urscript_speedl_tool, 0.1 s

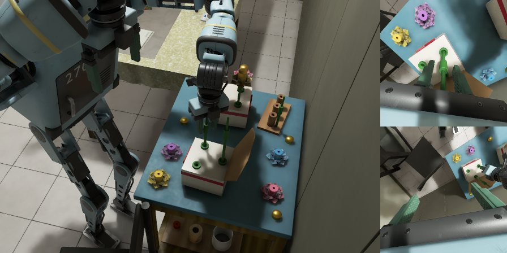R -145 496 601, 0 100 0, 54 0 84, 110. L 64 867 778, 0 100 -1, 91 1 42, 38. Base. Camera 1055, 1 74 67, 100 -1 0

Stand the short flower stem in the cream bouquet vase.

speedl(in_tool([0.000, 0.000, 0.000, 0.00, 0.00, 0.00]), a=5) # right
rq_move(0) # right
speedl(in_tool([-0.001, -0.001, -0.120, 0.00, 0.00, 0.00]), a=5) # left
rq_move(166) # left
set_base([0.000, 0.000, 0.00])
